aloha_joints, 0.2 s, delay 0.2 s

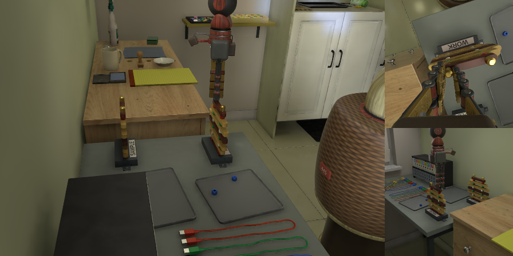R joints 25 8 34 97 0 41 166, 503 -214 980, 0 0 -100, 18 98 0, 13. Torso joints 252. Base. Camera 735 781 1384, -14 -88 -46, -99 14 3
[0.429, 0.143, 0.586, 1.693, 0.005, 0.717, 2.890, 0.10, 0.252, 0.000, 0.000, 0.000]

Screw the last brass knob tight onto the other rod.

[0.430, 0.141, 0.586, 1.696, 0.006, 0.717, 2.950, 0.21, 0.252, 0.000, 0.000, 0.000]
